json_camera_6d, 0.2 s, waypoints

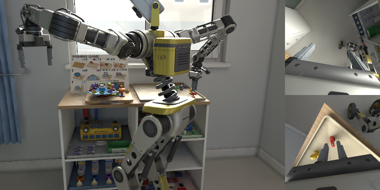R 345 -40 1689, -7 96 28, -53 20 -82, 27. L -445 -131 1066, -1 97 24, 63 -18 76, 110. Base. Camera 1197, 1 -97 -24
{"right": {"position": [0.345, -0.040, 1.689], "rotation": [0.843, 0.205, -0.497, -0.534, 0.202, -0.821], "gripper": 0.027}, "left": {"position": [-0.445, -0.131, 1.066], "rotation": [-0.778, -0.160, 0.608, 0.629, -0.184, 0.755], "gripper": 0.110}, "base": [0.000, 0.000, 0.000]}

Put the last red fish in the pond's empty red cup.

{"right": {"position": [0.345, -0.033, 1.692], "rotation": [0.843, 0.205, -0.496, -0.533, 0.202, -0.822], "gripper": 0.027}, "left": {"position": [-0.445, -0.131, 1.066], "rotation": [-0.778, -0.160, 0.608, 0.629, -0.184, 0.756], "gripper": 0.110}, "base": [0.000, 0.000, 0.000]}
